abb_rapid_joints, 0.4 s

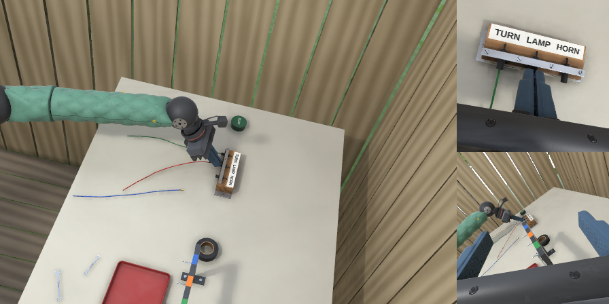R joints -44 52 65 127 -75 33 -9, 528 -656 1070, 95 30 -7, 26 -91 -31, 110. L joints 75 -5 -68 48 -112 62 -8, 1014 -297 850, 31 -46 -83, -83 -56 0, 1. Torso joints 563. Camera 240 -867 2114, 51 35 -78, 70 -70 14
T_ROB_R: MoveAbsJ [-44.2,52.1,64.7,126.7,-75.0,33.3,-8.6], vmax, fine, tool0;
T_ROB_R: g_MoveTo 110.0;
T_ROB_L: MoveAbsJ [75.2,-5.2,-68.4,48.4,-112.1,62.2,-7.6], vmax, fine, tool0;
T_ROB_L: g_MoveTo 1.4;
Set_torso [563.2];

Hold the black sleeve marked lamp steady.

T_ROB_R: MoveAbsJ [-44.3,52.2,64.8,126.9,-75.1,33.2,-8.3], vmax, fine, tool0;
T_ROB_L: MoveAbsJ [74.8,-4.5,-68.3,49.7,-112.6,61.1,-7.2], vmax, fine, tool0;
T_ROB_L: g_MoveTo 13.4;
